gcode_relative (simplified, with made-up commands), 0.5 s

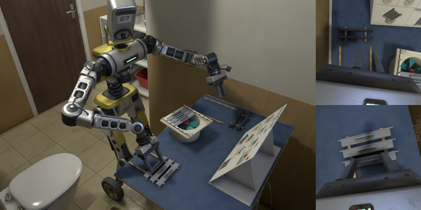R 518 -302 872, 50 0 -87, 0 -100 0, 72. L 579 220 1013, 49 -10 -86, -20 -98 0, 22. Base. Camera 1047 -948 1810, -51 64 -58, 79 61 -1

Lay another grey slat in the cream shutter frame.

T1 G91 G1 X-0.4 Y0.2 Z3.5 A0.5 B-0.2 C0.0 S55.1
